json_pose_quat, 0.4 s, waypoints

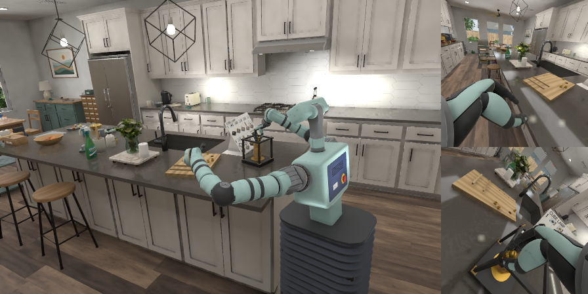R 596 -341 214, 0 0 -100, 100 -3 0, 13, tips 14 26 104, 20 52 105, 6 52 105. L 561 300 250, 18 -75 -64, -97 -23 0, 13, tips 13 -21 104, 13 -58 106, 6 -37 62. Base. Camera -469 1226 786, 64 -70 -31, -75 -66 -6
{"right": {"position": [0.596, -0.341, 0.214], "rotation": [0.001, -0.717, -0.697, 0.001], "gripper": 0.013, "thumb": [0.014, 0.026, 0.104], "index": [0.020, 0.052, 0.105], "middle": [0.006, 0.052, 0.105]}, "left": {"position": [0.561, 0.300, 0.250], "rotation": [0.262, 0.710, -0.564, 0.332], "gripper": 0.013, "thumb": [0.013, -0.021, 0.104], "index": [0.013, -0.058, 0.106], "middle": [0.006, -0.037, 0.062]}, "base": [0.000, 0.000, 0.000]}

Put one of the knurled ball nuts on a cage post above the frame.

{"right": {"position": [0.596, -0.340, 0.205], "gripper": 0.000, "thumb": [0.014, 0.033, 0.103], "index": [0.019, 0.047, 0.104], "middle": [0.005, 0.048, 0.104]}, "left": {"index": [0.014, -0.057, 0.106]}}
